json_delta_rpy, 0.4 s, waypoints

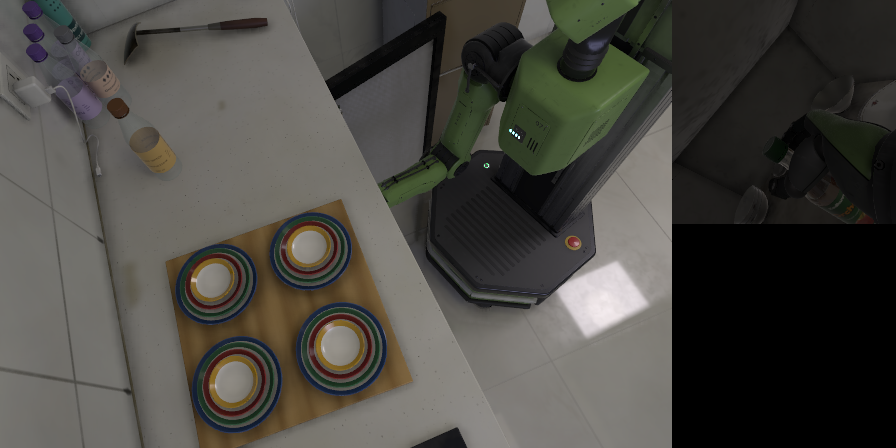R 635 -137 200, 79 60 -15, 60 -80 -7, 46, tips 15 16 124, 24 77 125, 6 78 125, -10 40 66. Base. Camera 711 272 1254, -17 -39 -90, -79 60 -11

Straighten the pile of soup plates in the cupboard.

{"arm": {"position": {"x": -26.0, "y": -23.9, "z": -0.4}, "rotation": {"roll": -1.6, "pitch": -1.4, "yaw": -0.8}, "grip": 0.58, "thumb": {"thumb_x": 0.0, "thumb_y": -5.0, "thumb_z": 0.0}, "index": {"index_x": 0.0, "index_y": 5.0, "index_z": 0.0}, "middle": {"middle_x": 0.0, "middle_y": 5.0, "middle_z": 0.0}, "ring": {"ring_x": 0.0, "ring_y": -0.1, "ring_z": -0.2}}}
